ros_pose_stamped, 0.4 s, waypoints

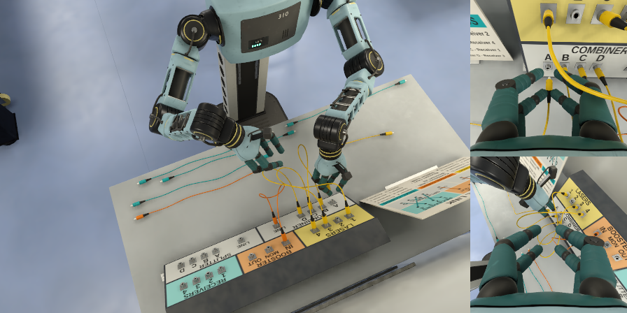R 527 -174 299, 35 61 -71, 87 -49 0, 20, tips 19 -18 131, 19 18 131, -19 18 131, -19 -18 131. L 617 -8 125, 46 1 -89, 1 -100 0, 14, tips 19 15 131, 19 -15 131, -19 -9 129, -19 11 129. Base. Camera 801 -366 1075, -37 12 -92, 37 93 -3
right_pose: {position: {x: 0.5266, y: -0.1736, z: 0.2987}, orientation: {x: -0.798, y: -0.465, z: -0.333, w: 0.191}}
right_gripper: {position: 0.0202}
right_thumb: {thumb_x: 0.0186, thumb_y: -0.0184, thumb_z: 0.1313}
right_index: {index_x: 0.0186, index_y: 0.0180, index_z: 0.1312}
right_middle: {middle_x: -0.0186, middle_y: 0.0176, middle_z: 0.1310}
right_ring: {ring_x: -0.0186, ring_y: -0.0177, ring_z: 0.1309}
left_pose: {position: {x: 0.6170, y: -0.0080, z: 0.1253}, orientation: {x: -0.972, y: -0.007, z: -0.237, w: 0.002}}
left_gripper: {position: 0.0138}
left_thumb: {thumb_x: 0.0186, thumb_y: 0.0152, thumb_z: 0.1310}
left_index: {index_x: 0.0186, index_y: -0.0148, index_z: 0.1311}
left_middle: {middle_x: -0.0186, middle_y: -0.0090, middle_z: 0.1289}
left_ring: {ring_x: -0.0186, ring_y: 0.0109, ring_z: 0.1291}
base: {forward: 0.0000, left: 0.0000, turn_left: 0.000}

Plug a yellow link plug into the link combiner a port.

right_pose: {position: {x: 0.5264, y: -0.1736, z: 0.2988}, orientation: {x: -0.798, y: -0.465, z: -0.332, w: 0.191}}
right_gripper: {position: 0.0198}
right_thumb: {thumb_x: 0.0186, thumb_y: -0.0176, thumb_z: 0.1313}
right_index: {index_x: 0.0186, index_y: 0.0175, index_z: 0.1311}
right_middle: {middle_x: -0.0186, middle_y: 0.0164, middle_z: 0.1305}
right_ring: {ring_x: -0.0186, ring_y: -0.0172, ring_z: 0.1309}
left_pose: {position: {x: 0.6283, y: -0.0069, z: 0.1138}, orientation: {x: -0.980, y: 0.000, z: -0.200, w: 0.010}}
left_gripper: {position: 0.0137}
left_thumb: {thumb_x: 0.0186, thumb_y: 0.0150, thumb_z: 0.1314}
left_index: {index_x: 0.0186, index_y: -0.0150, index_z: 0.1312}
left_middle: {middle_x: -0.0176, middle_y: -0.0030, middle_z: 0.1262}
left_ring: {ring_x: -0.0241, ring_y: 0.0043, ring_z: 0.1269}
base: {forward: -0.0001, left: -0.0003, turn_left: 0.000}
